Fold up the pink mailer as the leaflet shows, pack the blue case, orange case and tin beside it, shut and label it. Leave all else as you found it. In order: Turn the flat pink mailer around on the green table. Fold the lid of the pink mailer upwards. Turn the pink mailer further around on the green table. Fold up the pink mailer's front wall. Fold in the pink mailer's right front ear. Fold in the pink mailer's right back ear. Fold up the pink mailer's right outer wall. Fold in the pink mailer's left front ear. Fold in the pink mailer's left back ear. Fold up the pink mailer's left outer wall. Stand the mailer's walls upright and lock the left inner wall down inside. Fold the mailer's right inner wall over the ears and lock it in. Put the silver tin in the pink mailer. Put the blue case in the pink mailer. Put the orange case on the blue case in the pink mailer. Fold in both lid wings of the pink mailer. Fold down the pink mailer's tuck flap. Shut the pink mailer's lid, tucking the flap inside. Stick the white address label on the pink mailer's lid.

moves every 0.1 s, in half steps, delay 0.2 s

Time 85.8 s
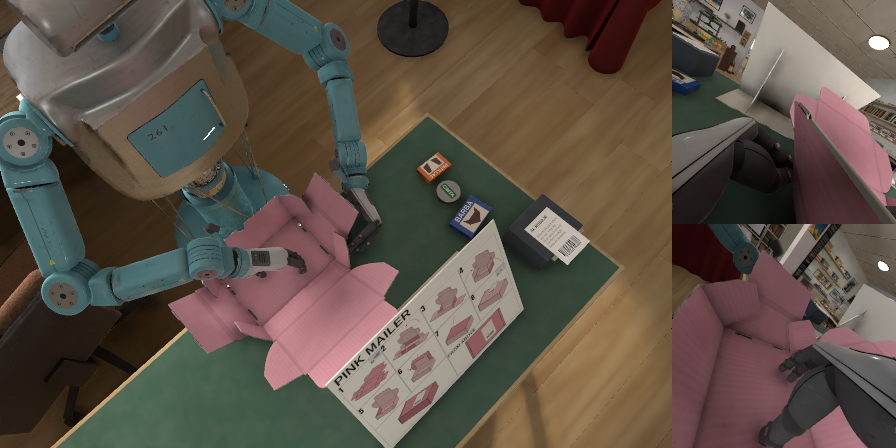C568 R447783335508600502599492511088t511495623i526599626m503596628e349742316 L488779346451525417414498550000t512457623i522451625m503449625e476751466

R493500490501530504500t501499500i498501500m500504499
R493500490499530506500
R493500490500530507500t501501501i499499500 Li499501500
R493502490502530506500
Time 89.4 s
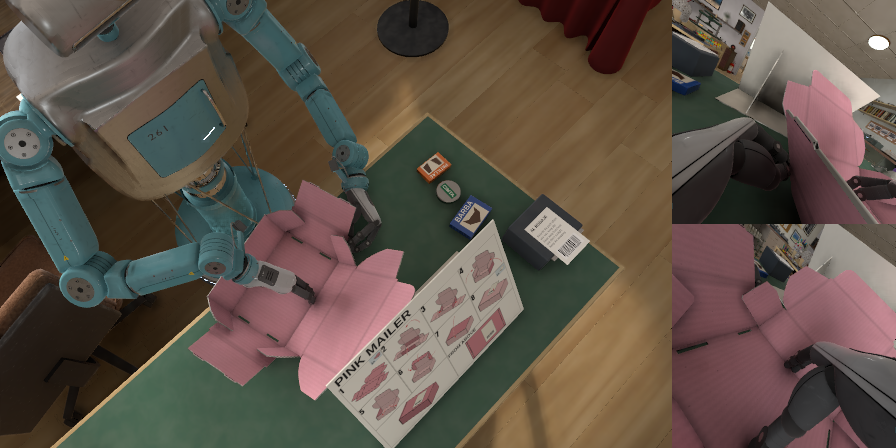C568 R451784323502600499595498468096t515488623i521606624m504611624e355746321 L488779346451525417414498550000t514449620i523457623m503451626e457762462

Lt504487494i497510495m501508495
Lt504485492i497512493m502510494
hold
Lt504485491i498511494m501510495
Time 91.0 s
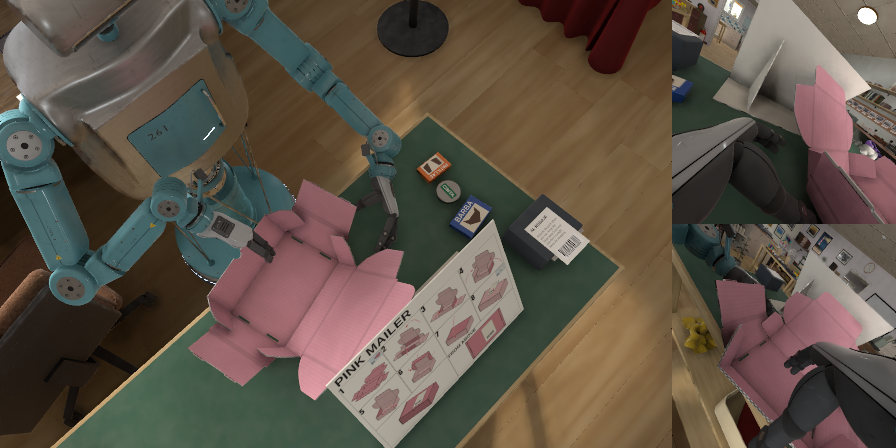C568 R431767344505600500590495457096t515488623i521606624m504607625e347749323 L495777354431527432428488568094t513508623i523399626m503399626e465759458

R507566507495518496500e490520528 L509504506504502507500t501500501i499500500
R507556503495512496500 L504500502504502502500
R503542501 L500498500504502502500
R500532500 L499500498504502499500
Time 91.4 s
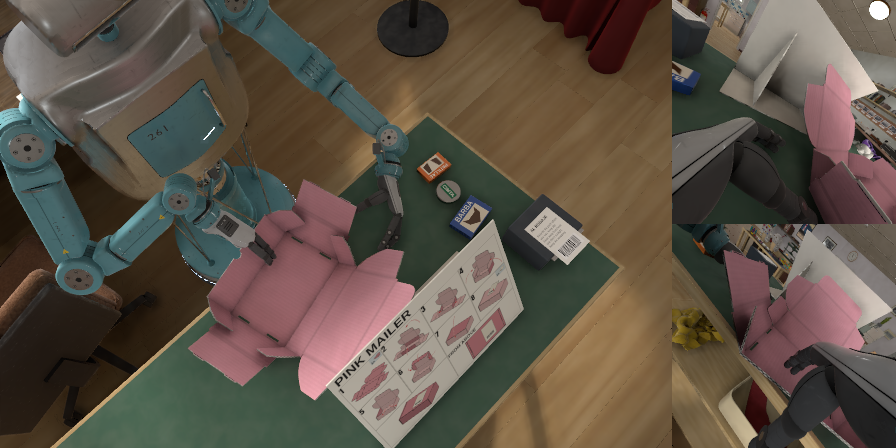C568 R430781349507600496582492444096t515488623i521606624m504607625e344754330 L498778355427522435431479570095t514508624i522399626m504399626e467758457

R500528500 L499498498508502497500
R500520500 L500498500507502496500
R498518501
hold
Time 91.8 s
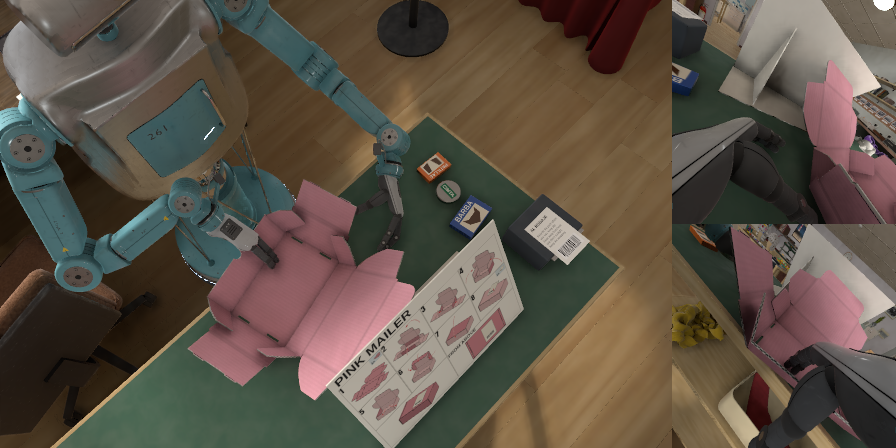C568 R431786348509599494581490443096t515488623i521606624m503606624e342756332 L497777355427525437432477570094t515507624i521399626m504399626e469757457

hold
Rm501500502
R499514498
Rm502500502
Rm502500502
hold
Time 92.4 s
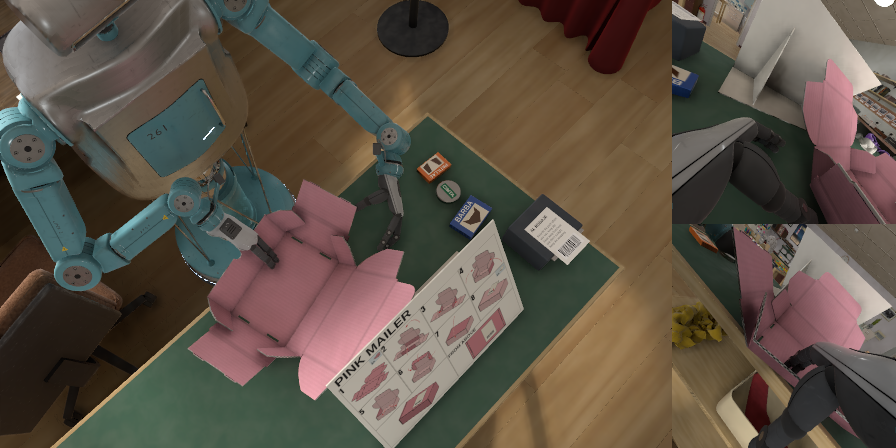C568 R431786348510599493581488443096t515488623i521606624m504606625e341756333 L497777356427526437432477570094t515508624i521399626m504399626e469756458

hold
R502502499 L501496502501498497500
R503484498 L501488504501496494500
R503480479504490507500 L498486508501494494500
R500488457502476503500m499500500 L495492510502492496500
R497504459501478502500m499500499 L494498509501490497500
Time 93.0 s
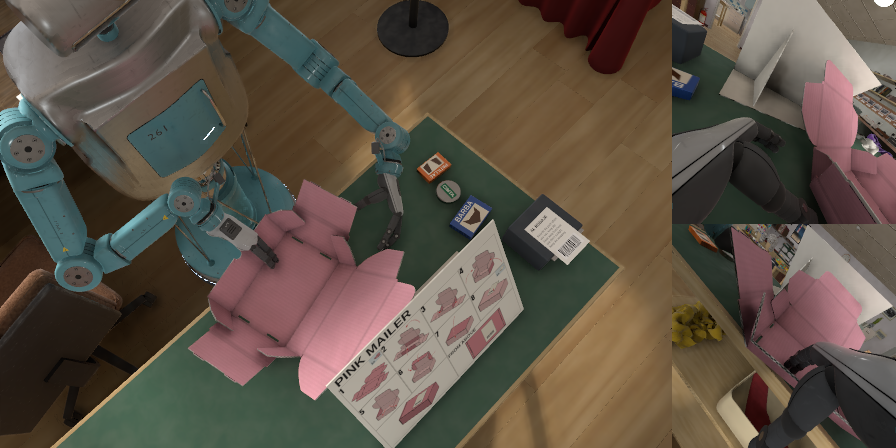C568 R431785348509599494581490443096t515488623i521606624m505606626e342756332 L498776356428528436431478569094t515508624i521399626m504399626e469757459

R497514478501488502500 L495500508500490500500
R499520496 L493504504499490503500
R501522502 L487510499502488506500
R499520503 L486508497
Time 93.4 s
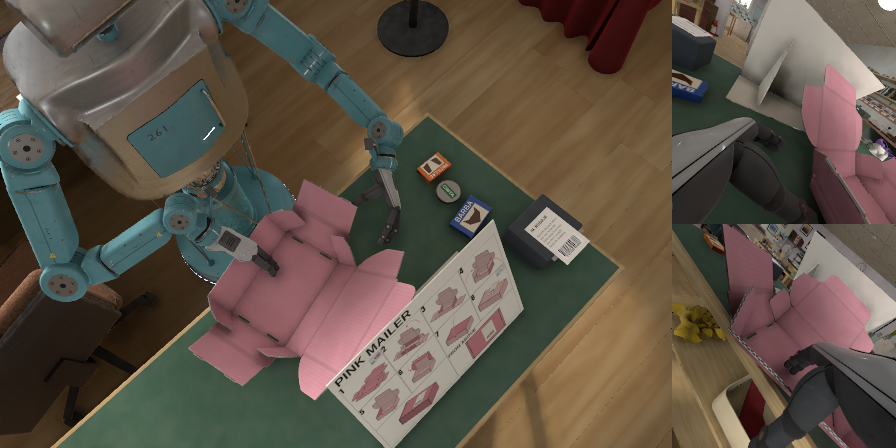C568 R431784342508600496588491453096t515488623i521606624m504606626e339751326 L497775357432530433426479564094t515508624i521399626m504399626e467757464

L494506499499496503500
R498516501 L502502499
R498516501503500505500
hold
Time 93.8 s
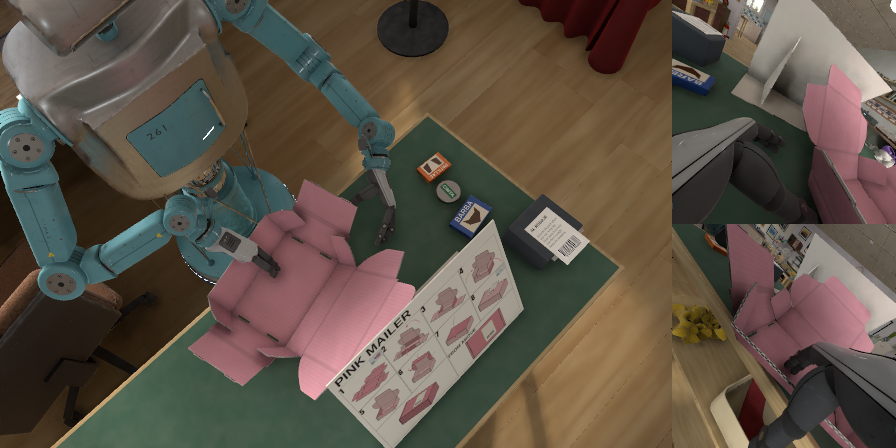C568 R431786341510599495588489454096t515488623i521606624m504606624e338752327 L495776357436528428423477560094t515508624i521399626m504399626e464758465

hold
hold
Rm501501502
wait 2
L492498481504502514500
Rm502501501 L482492462510504527500
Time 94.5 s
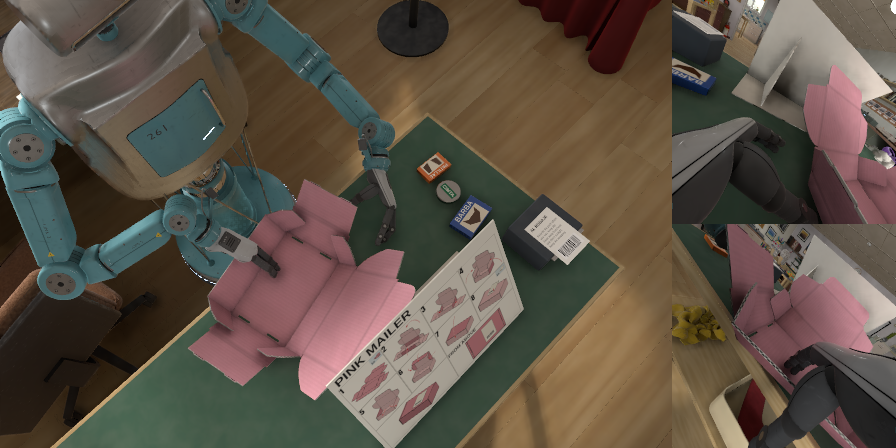C568 R431786342511599494588488454096t515488623i521606624m504606625e337752327 L495776357436528428423477559094t515508624i521399626m504399626e464759465

L480488451512504533500
L478490452514506532500
L477492450515508526500
Rm501502501 L475492447518508520500
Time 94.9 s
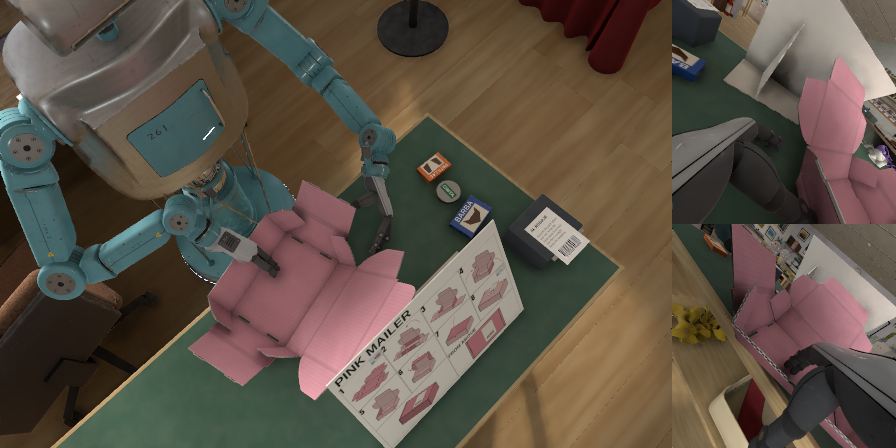C568 R431786341511599494588488454096t515488623i521606624m504606625e337752327 L492775353432523431428465560094t515508624i521399626m504399626e467758460

L471492445518508517500
R499516498504496507500 L472490449519508514500
R495514489507476510500e493472467 L474490471514506510500t502498501
R491514479506454513500m502502501e485448443 L478488495t503498501
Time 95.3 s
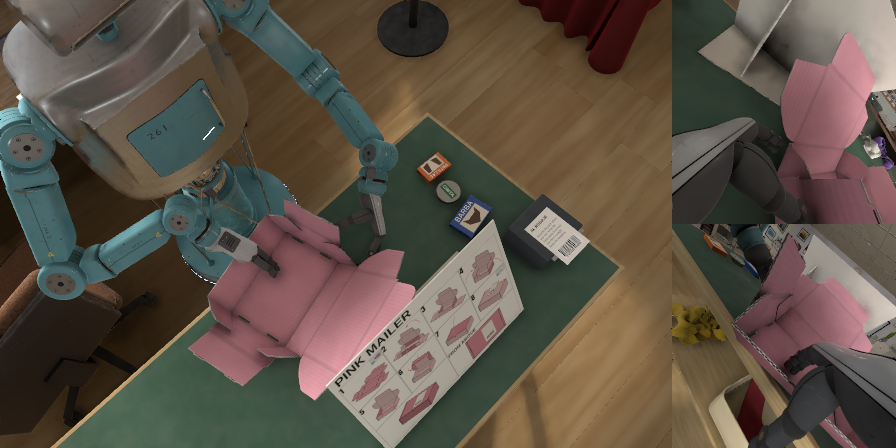C568 R431786341511599494588488454096t515488623i521606624m504606625e337752327 L486773341424517437440445558095t514509624i521399626m504399626e471756449

R491512472505444516500 L478488510
R490512470505442516500 L474488512501500502500t503500500
R494510473504444521500m501499501 L474492512t502501500i500501500
R498508475503446527500 L476496511502498503500t502502500
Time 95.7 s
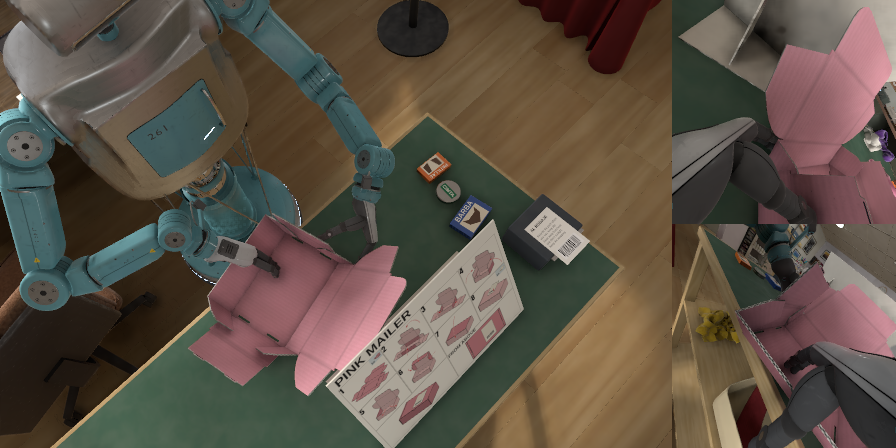C568 R430785338508600497597491478096t515488623i521606624m504608625e334743318 L481770339422518440444439556093t515506625i521398625m504399626e471755446

R504506476501446531500m501498501 L476500511
R505506475499448532500m502498501 L476502511504498502500t500502500m499503500
R507504478494448535500t498500500 L478502507503494501500i499502500m498502500
R508504483491450537500 L483504504501490502500t499496501i499504501m498504501
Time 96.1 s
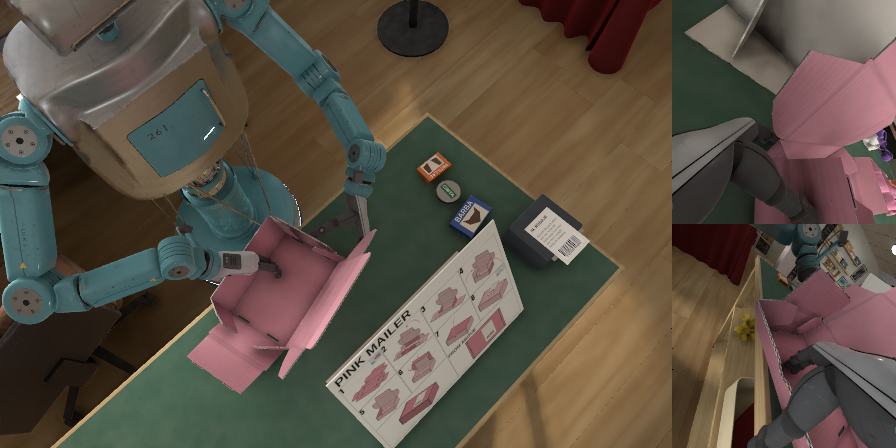C568 R430784332498600498599503516096t517488623i521606624m503607625e338732309 L477768341423517439444438554095t517507625i522398625m506395625e470756450

R503508491492466529500m502499502 Lt499492502i499507502m498506502
Rt497500500 L491506501502498503500t499492502
R493516500 Lm498505501
Lt499493501
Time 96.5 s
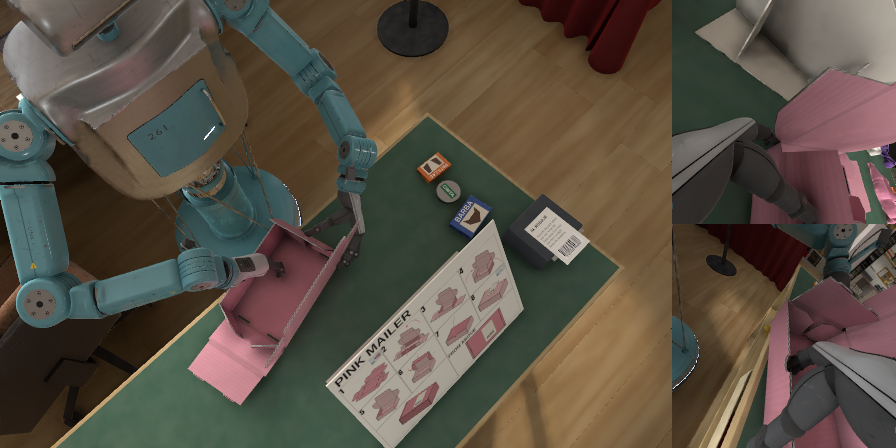C568 R432781328483598489588520544096t517488623i521606624m504606625e350726306 L475768342426517435441438551092t517505625i521401626m506395625e468757452

Rt496501499 Lt499492501i500504500
Rt496502499m502500501
Lt499493501
Rt498502500 Lt499494501i500502500
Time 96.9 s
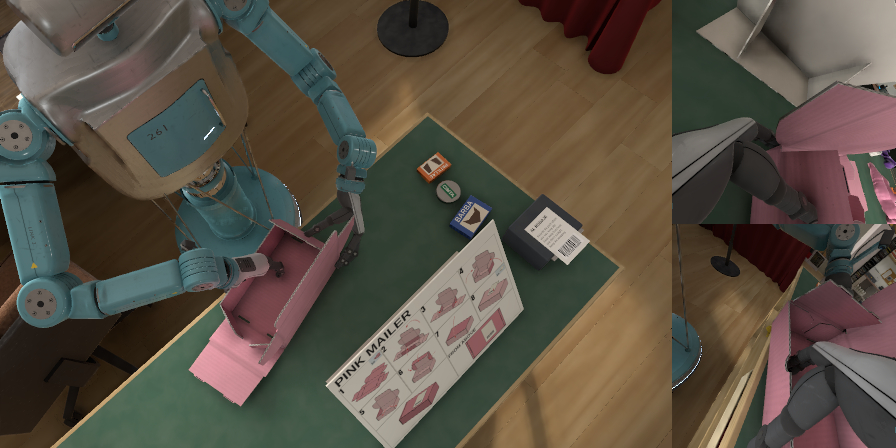C568 R432781328483598490587520545096t516487623i521606624m504606625e350726306 L475768342426517435441437551089t516503626i521404627m506396625e468758452

Rt497503500m502501501 Lt499497500i500500501m498503500
Rt499503501 L489506498500488500500t499499500i500499500m498502500
Rt500503501 L483508496499472498500t499500500i500499500
L479508497498462497500t499500500i500499499
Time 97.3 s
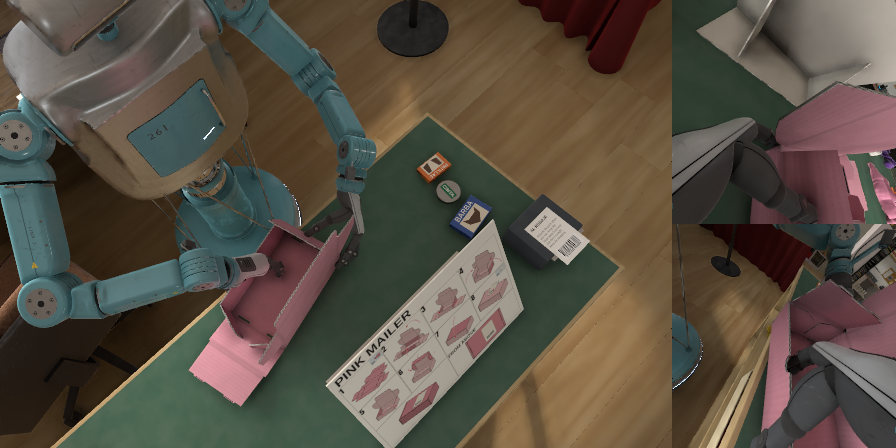C568 R432781328483598490587520545096t514491622i521606624m504606625e350726306 L475768342427517434440437550090t516504625i521403627m506397625e468758452

L478506495498462497500t499499500i500499499
L479508497497474488500t500499500
Rm501502501 L480512499496488476500
L480514499495496467500
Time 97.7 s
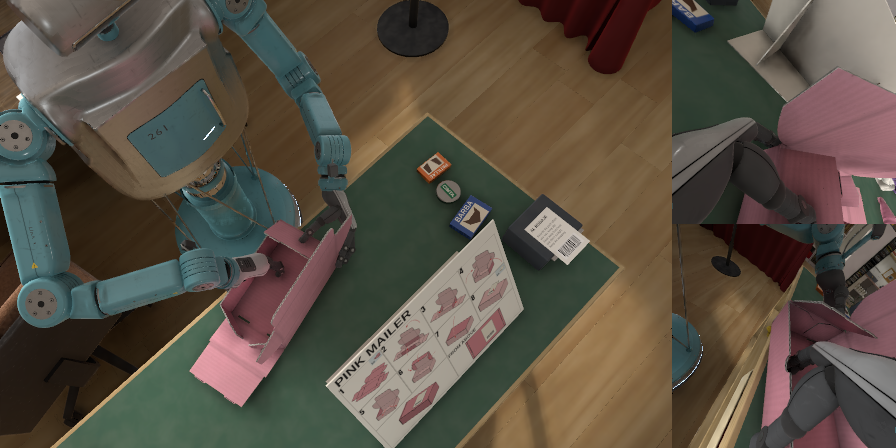C568 R432781328483598490587520545096t515492623i521606624m505606625e350726305 L473768341445517418428440535089t515504625i522403627m505397625e457762455

L481516500495500467500t498502500i499499499m499500500
L484514501496500476500i499498499
Rt499501500 Lt496504499
Lt496501500i499501500
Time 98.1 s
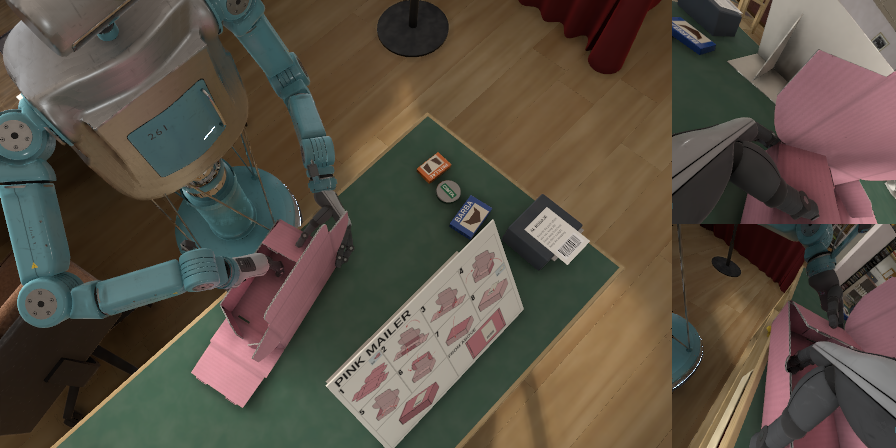C568 R432781328483598490587520545096t515492623i521606624m505606626e350726305 L471770341453525416416459535087t520502626i522402627m504398625e451765457

Rm500501500 Lt496498500i499503500m500502500
hold
Lt495496500i499504500
Rm499501501
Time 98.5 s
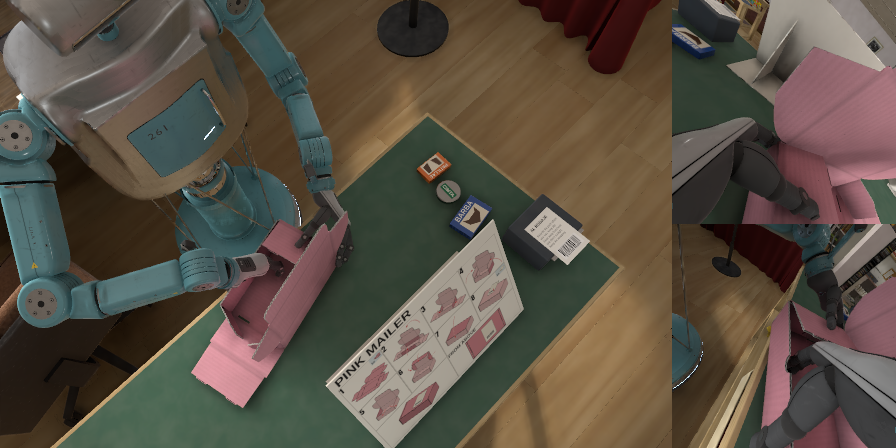C568 R432781328483598490587520545096t516492623i521606624m505606625e350726305 L471771341454526415415461535086t520501626i522402627m504399625e449765458

hold
R493516500t499506503i500495502m499498501 Lt496499500i499503500
R486498497t500506502i500488501m500492500 Lt496502500i499501500m500499501
R475474495498500508500t500504501i500484501m500487500 Lt496503499
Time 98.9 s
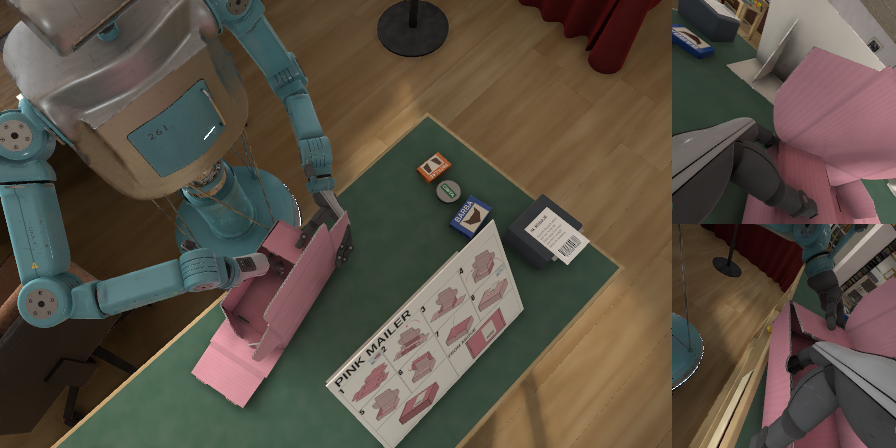C568 R432781328482598490587520545096t515492623i521606624m504607625e351726306 L471771341454526415415461535085t519500626i522402627m504400625e449765458

R476442496502506496500t500499500m500487501 Li500500499m500499500
R484422501510516482500i500490500m500488501 Lt496498500i500501499
R489418505513522472500i500495500m500488500 Lt496493501i500503500m500502500
R491420508513522472500t500499500i500495500m500490500 Lt496491501i499504500m500503500
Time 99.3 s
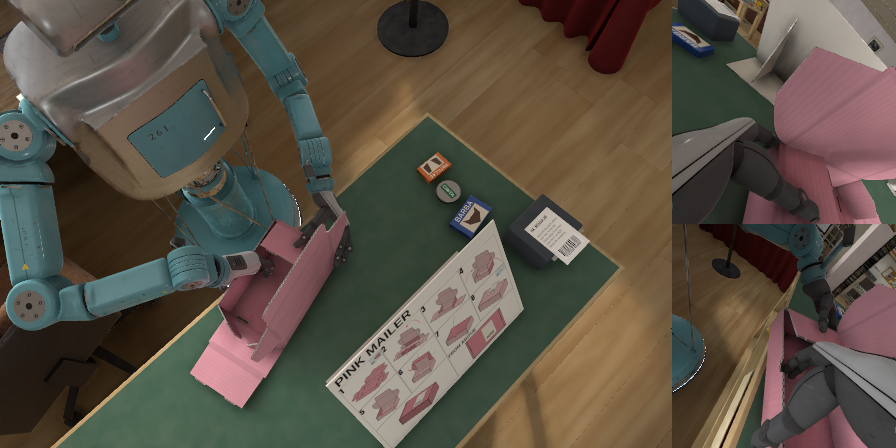C568 R428773328484598491588518543082t515495625i521589625m504594625e347724304 L471771341453526415415461535087t519503625i521404627m504399626e449765458

R511438524509508477500t500499500i500496500m500495500 Lt496492501
R537464545504492483500t500503501i500497500m500500499 Lt496495501i499501499m500501500
R558484560496480491500t500517502i500490499m500496499e569506503 Lt497499500i500498499m500499500
R567490566491474497500t500502500i500499500m500499500 Lt497500500i500497499m500498500
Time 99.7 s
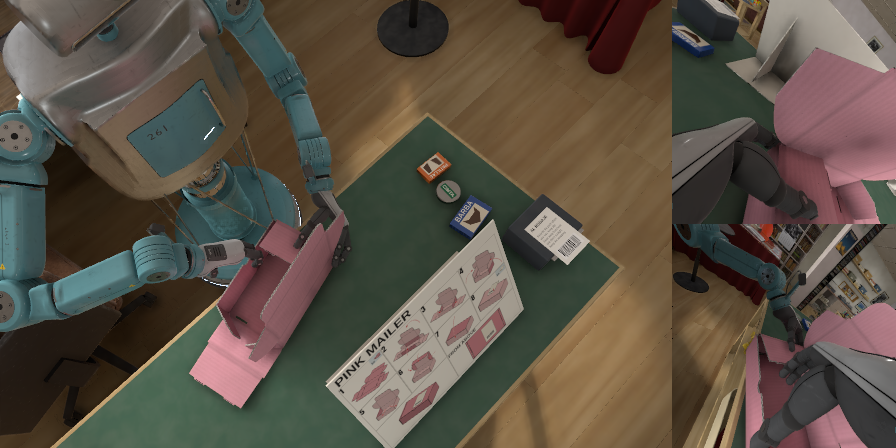C568 R428759331500600499594500534075t515493625i521583625m504583626e337720303 L470771341453526415415461535082t518501626i521407628m504401626e449765458

R566494564488472503500t500503498 Lt497500500i500496499
R562496562487470509500t500503498 Lt497500500
R550500551482472516500t500507499 Lt497498500i500498499
R538506540479472523500t500510500 Lt497495500i500500499m500501500
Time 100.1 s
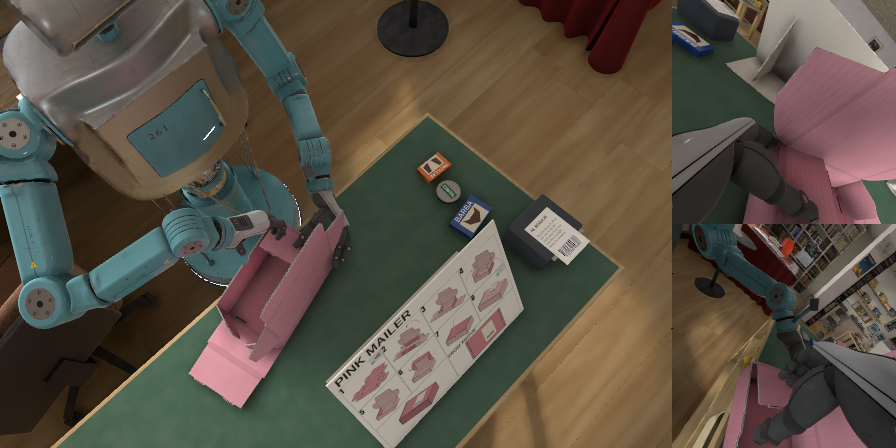C568 R443756345503600494586501551065t515501625i521580625m504581625e355721304 L470771341453526415415460535085t519503626i521406628m504400626e449765458

R529510534479474530500t500511500i500493499m500496499 Lt497495501i500501499
R528512532480476535500t500501500i500501500m500499500 Lt497496501i500499499
R531534523472482542500t500501500i500501500 Lt497498500i500498499
R531560511465488549500i500504501m500502501 Lt497497500i500498499
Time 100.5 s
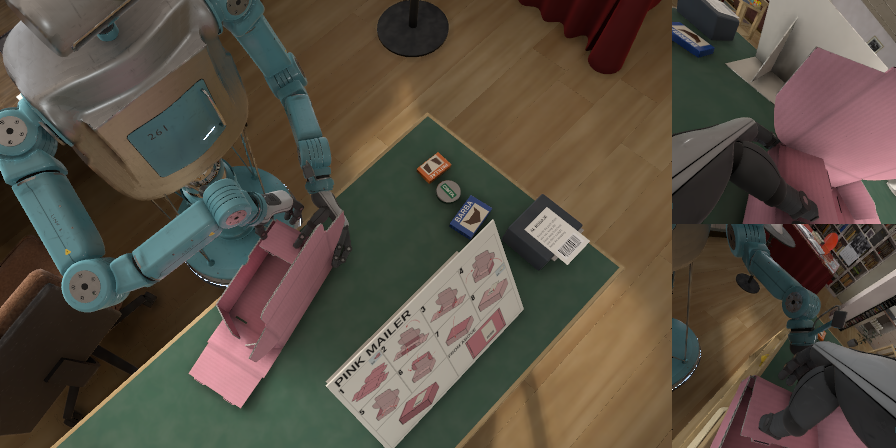C568 R450758353487597479572524565051t515512625i521578625m504580625e377717310 L470771341453526415415460535084t519502626i521407628m504400626e449765458

R522552505474494536500i500501500m500501500 Lt497496500i500499499
R510522501488498515500m500501500 Lt497497500i500499499
Lt496498500i500497499m500499500
Lt496500500i500496498
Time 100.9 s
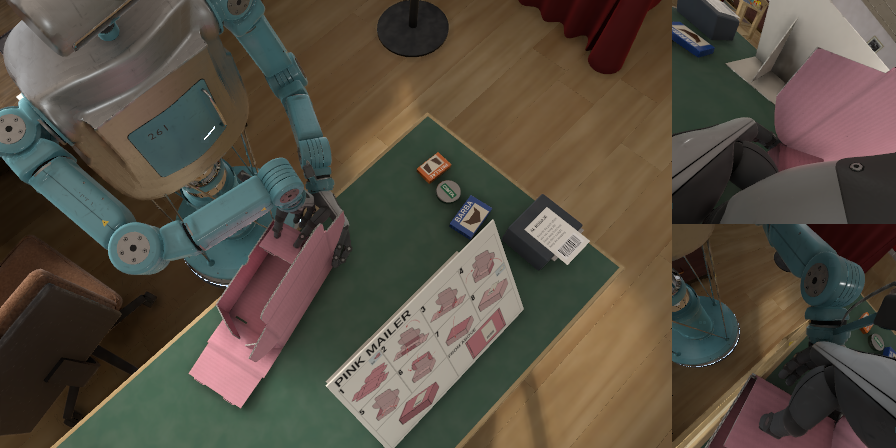C568 R455766354463584460555554563054t515512625i521581625m504581625e397712324 L470771341453525415415460535084t519502626i521407628m504400626e449765458

Lt496501500m500498500
Lt497502500i500495498
Lt497501500i500496499
R498500501 Lt497498500i500498499m500501500
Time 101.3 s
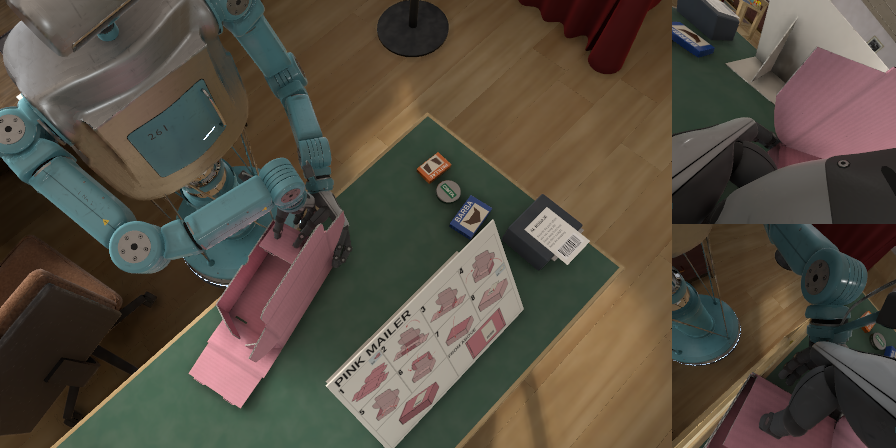C568 R455766354464584459556554563054t515512625i521581625m504581625e397712325 L470771341453526415415460535086t519503626i521406628m504399626e449765458

Lt496493501i500501499m500502500
R498500501 Lt497492501i499503500m500503500
Lt497494501i499501499
Lt497496500i500499499m500501500
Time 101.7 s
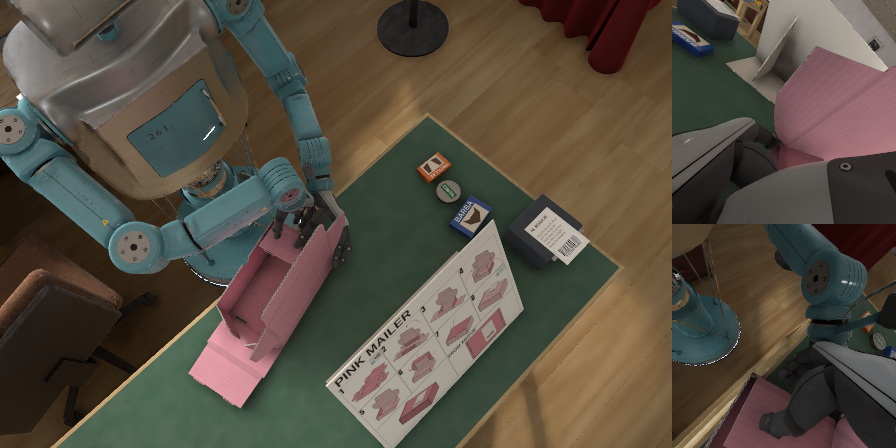C568 R454766354464584460556554563054t515512625i521581625m504581625e397712325 L470771341453526415415460535085t519502626i521406628m504400626e449765458

Lt497498500i500498499m500499500
R495504496504498495500t500505500i500495500m500495500 L496504501t497500500i500497499m500498500
R490514488516496487500 L493506500499500496500t497501500i500496498
R486526483525494479500t500505500i500495500m500495500 L490508499497500492500t497501500i500495498m500498500
R487534484530492476500t500504500i500495500m500495500 L488508500497502492500t496499500i500497499m500499500
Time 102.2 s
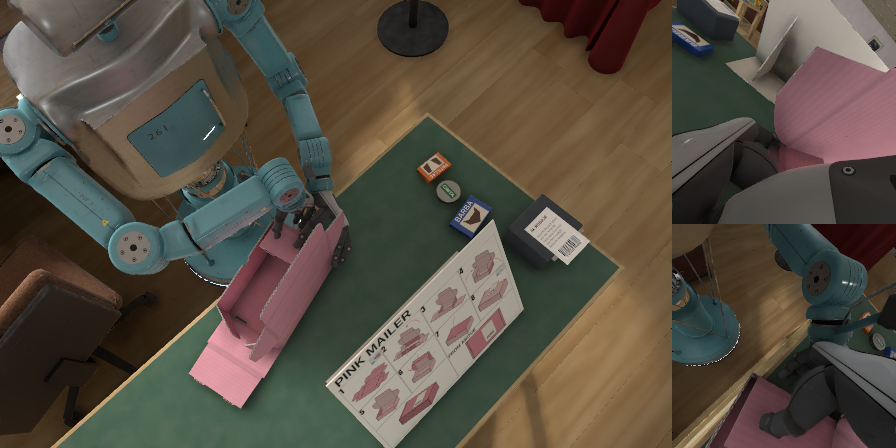C568 R454766354465585460556553564052t515513625i521580625m504580625e396713324 L470771340453526415415460535084t519502626i521407628m504400626e449765458

R491536489530492476500t500504500i500495500m500495500 L488506500497502495500t498496500i500500499m500501500
R492538491528492477500t499499500i500495500m500495500 Lt499493501i499503500m500502500
R495536492526492481500i500495500m500501500 Li499503500
R496532493524494482500t499497500i500495500 Lt500508498i499492497m500499499
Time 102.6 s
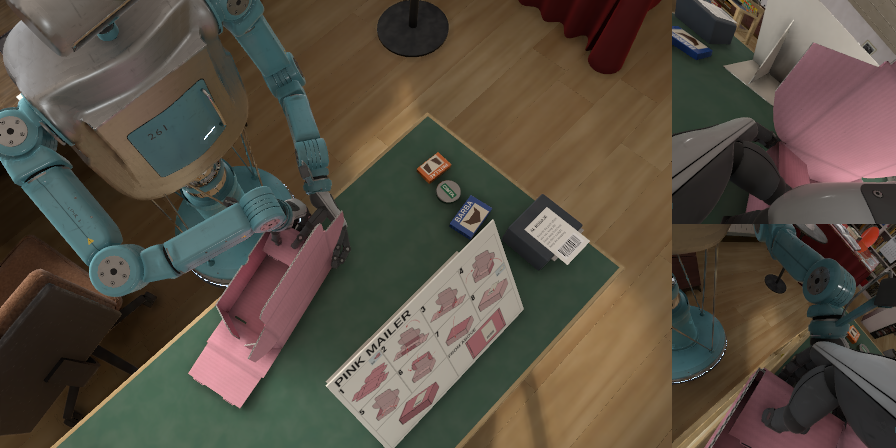C568 R453772353481595476559530575039t516519624i521573625m504573625e384721316 L469772340454526415414465536085t515501626i522405627m504399626e447765458

R498526497521496484500t500503500i500499500m500499500 Lt500510498i499490497m500498500
R499520498517496489500t500509499i500498499m500496499 Li499489496
R500516500512496492500t501509499e487510499 Li500492496
R501512502510496493500i500496499m500497499 Li500493497
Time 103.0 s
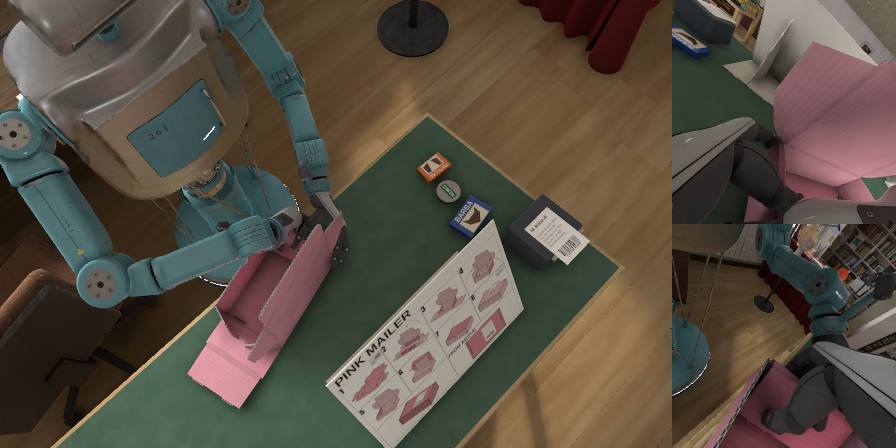C568 R452778352495600492558509581039t515517624i521569625m504574625e375728315 L469772340454526415414465536089t515504625i521402627m504399625e447765458

R502508503508498495500t500504500i500495500m500497500 Li500494497
R502508503t500504500i500495500 Li500495497
R503510505t500505499i499495499m500497500 Li500495497
R503510505t500507499i499494499m500496500 Li500494496
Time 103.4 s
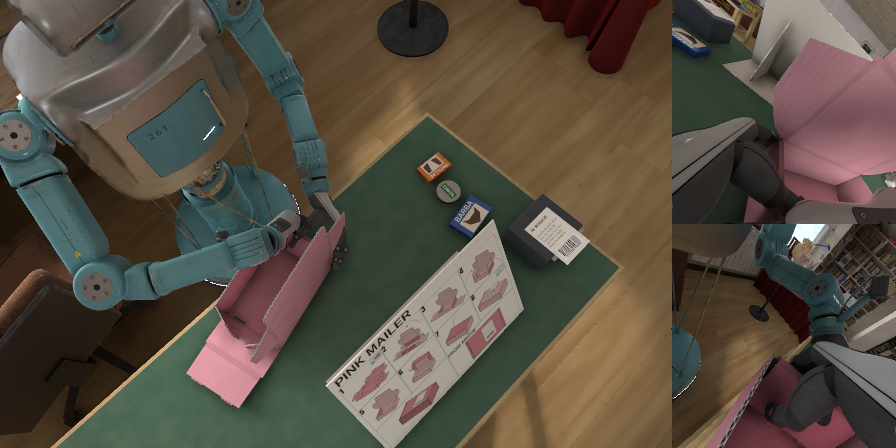C568 R453780353500600500557500582028t516525623i521566625m504569624e373730315 L468772340454526415414465537095t515507624i521397625m504398626e447765458

R503508505t500508499i500494499m500496500 Li500494496
R503506505t500508499 Li500501500
R503506508t500510498i500493498m500496499 Li500506503
R503508508t500512497i499492498m500496499
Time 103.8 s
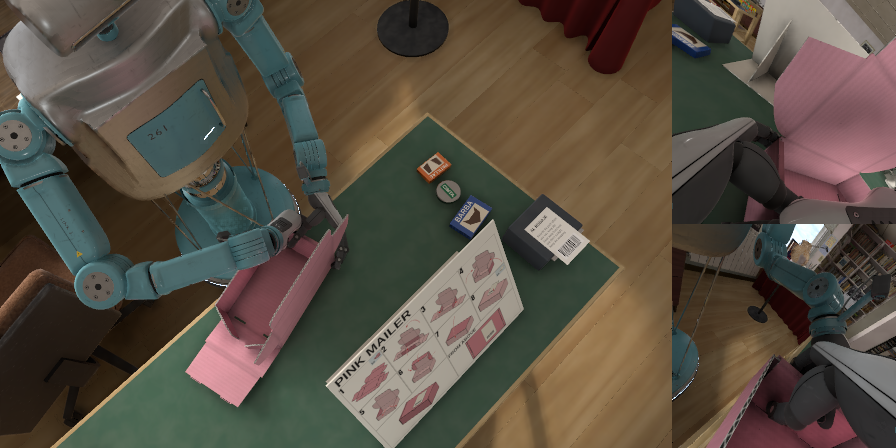C568 R453781353500600500557500582021t516528623i521562624m504565625e373730315 L468772340454526415414465537096t515507624i521393623m504398626e447765459

Rt500514497m500496499 Li500505502
Rt500515496i500492498
Rt501516496 Li500503501
R500500500t501517495i500491497m500496499
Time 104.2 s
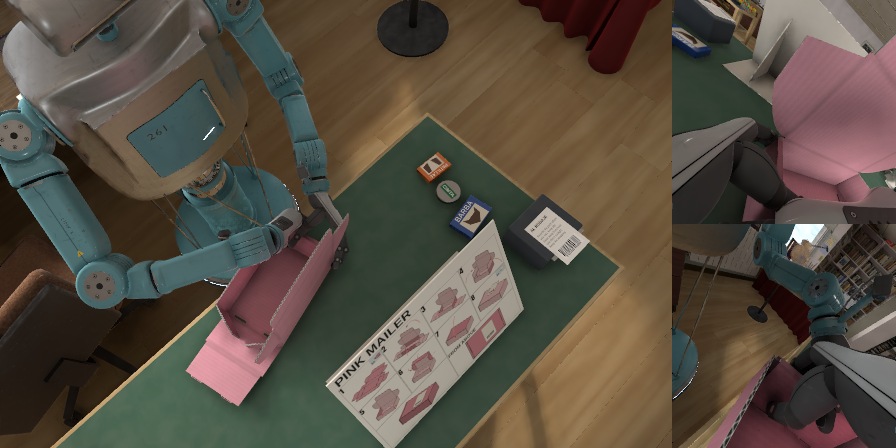C568 R454781354500600500557500582019t516528624i520560625m504562624e373731315 L468772340454526415414465536095t515507624i521397625m504398626e447765459

Rt501518495
Rt501520494i499488496m500494498 L500500500
Rt501519494i499486495m500493497 Li500502500
Rt501520494m500492497
Rt501521493i499485495 L500500500501500502500i500502500
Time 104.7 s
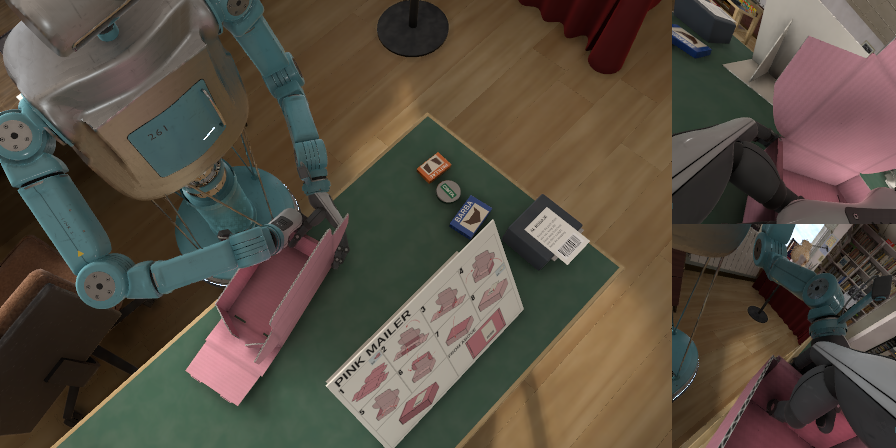C568 R454780354500600500557500582016t516530623i521560625m504562625e373730315 L468772340454526415414465536094t515507624i521398625m504398626e447765459

Rt501523492i499485494 L498498501503498505500
L497496502505498508500
Rt502524491i499484493m501491496 L497494502507498510500
R502502499t502525491i500483493 L496494501505498511500
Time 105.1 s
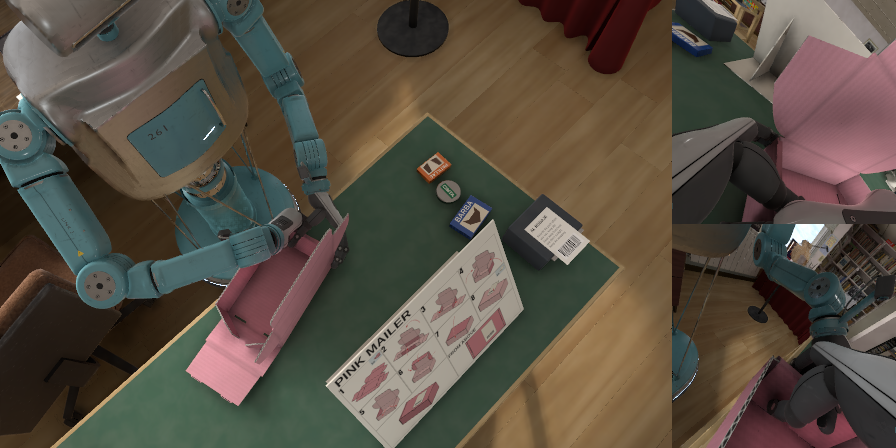C568 R454780354500600500557500582015t516530624i521560625m504561625e374730315 L468772341454526415414463535094t515507624i521400625m504398626e447765458

L494494502505498511500i500501501m500502500
Rt502527490i499482493m500491496 L494496502507498510500
Li499502501m500504500
Li499504501
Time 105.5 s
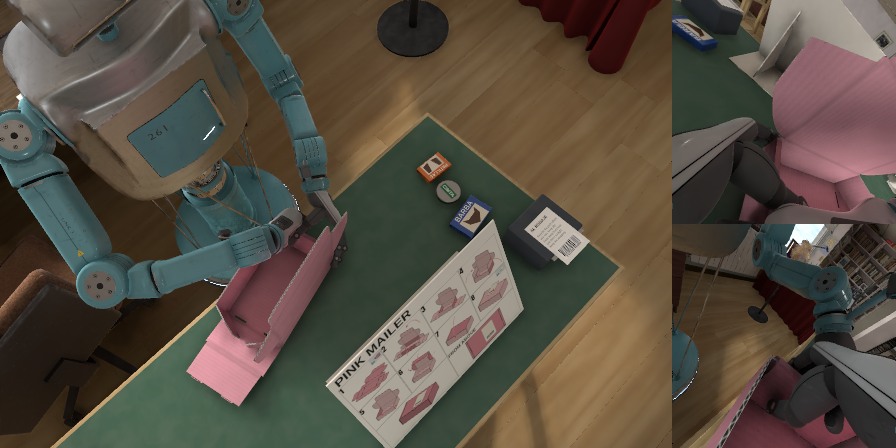C568 R454780354500600500557500582015t516530624i522559625m505561625e374730315 L468771341453526416417455533096t515507624i522397625m505396625e446766457

Lm499505500
Li499504501m499505500
Lm499506500
Li499503501m498506500
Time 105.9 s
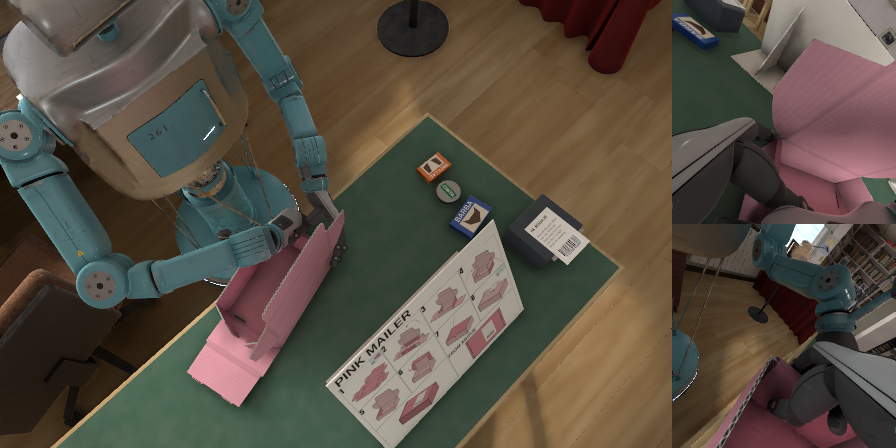C568 R454780355500600500557500582013t516531623i520559625m504561625e374730315 L468770341453526416417454532095t515507624i521398625m505396625e446766456

Lm498506500
Li499503500m498506500
Rt501524490i500482492m500491496 Li499504500m499506500
Lm499507500
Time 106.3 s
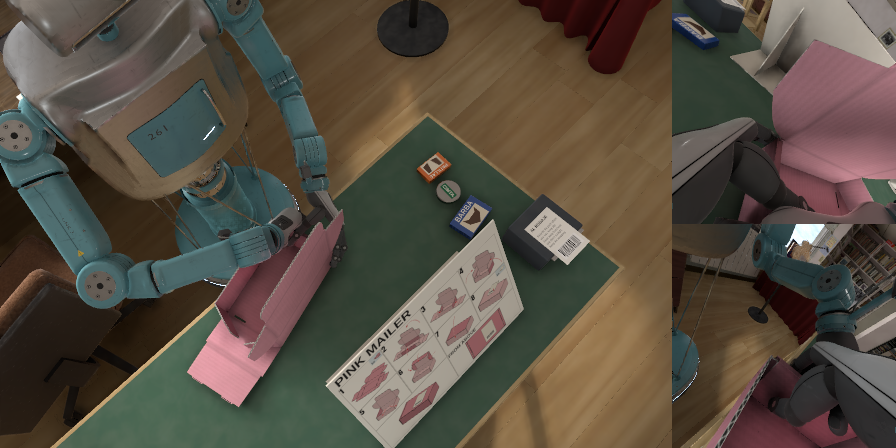C568 R454780355500600500557500582012t516533623i520559625m504560624e374730315 L468770341453526416417454532095t515507624i521398625m504397625e446766456

hold
hold
Li500499500
Rt500521492m501491496 L512500511499502498500t500504499i500497500m498503501
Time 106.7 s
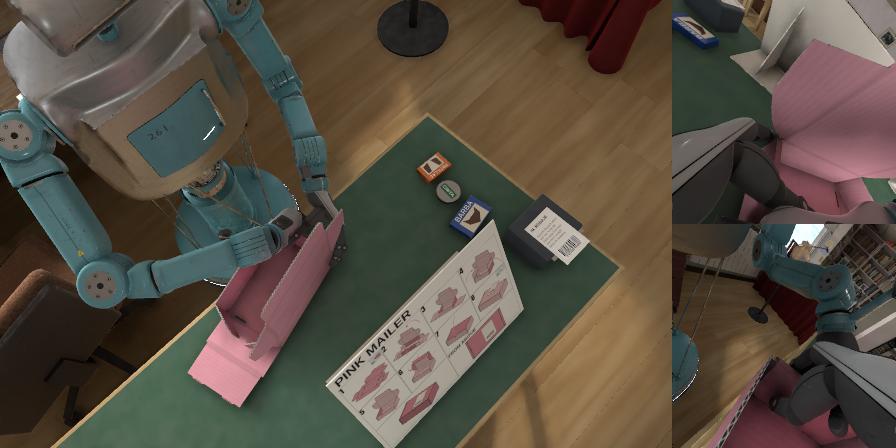C568 R454781355500600501557500582009t516535623i521558624m504560624e374731316 L468770341453526416417454532093t515507624i520402625m504397625e446766456

L543496529496508493500t500505499i500495500m498502502
L564488551496516486500i501494499m499501502
L557478566504526481500m500498500
Rt502522491i499484494m500490496 L540474572511532476500m501496499
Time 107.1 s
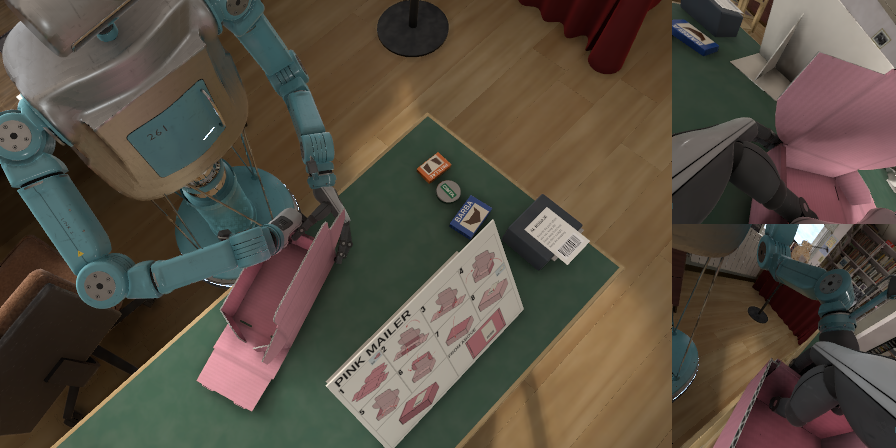C568 R454781354500600500557500582005t515536622i520555623m504558623e374731316 L473770345450526417417457536096t515511623i521397625m503399626e450765459

L530474571514532467500m501496499
L522478562513532461500
L508484545509532458500m501498500
L497488528503534460500
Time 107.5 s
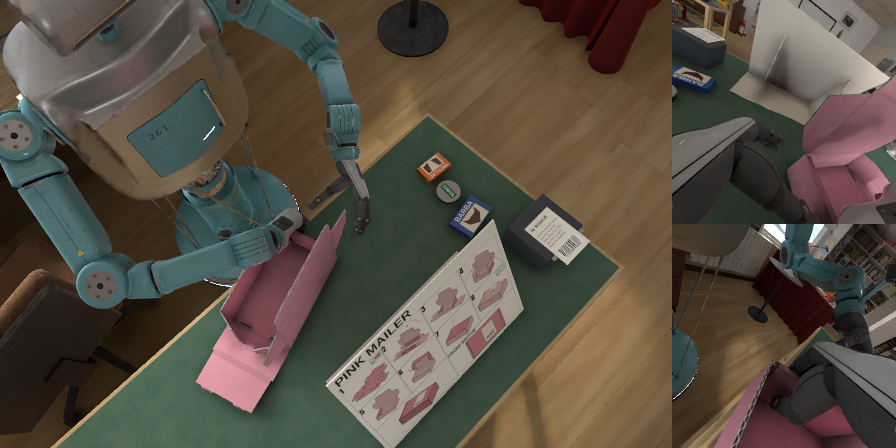C568 R454781354500600500557500582004t514536623i518554624m504556624e374731316 L481766360441543431419471551096t515512623i521394624m504395626e469754473

L492490517499536462500
L494494513499536462500
L498496511498536461500
L497498514497536462500
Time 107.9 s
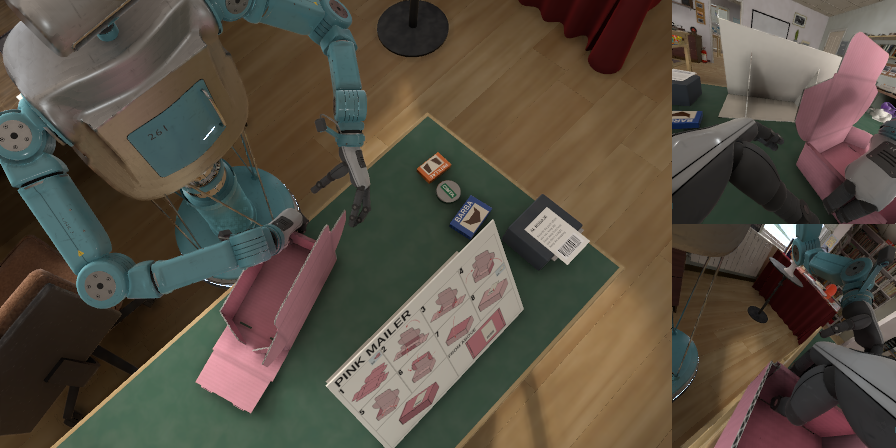C568 R454781354500600500557500582004t514536623i518554624m504556624e374731316 L481764366441559445427490568096t515512623i521394624m504394626e478744480

L497498514494536461500
L500494514494536461500
L500492512494536461500
L500492512492538462500
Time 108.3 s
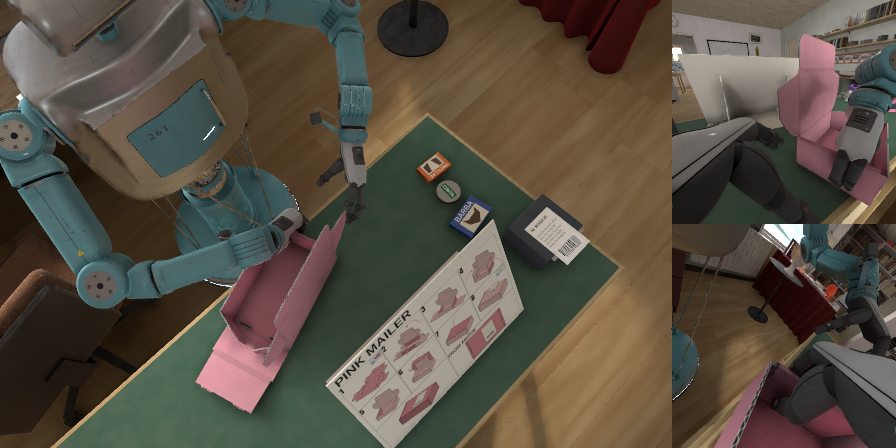C568 R454781354500600500557500582004t514536623i518553624m504556624e374731316 L480764369449576459450512586096t515512623i521394624m504394626e484738482

L498494516493538464500
L497494514493538464500
L494488509489540464500
Rt503524490i502484492 L497484502486540464500
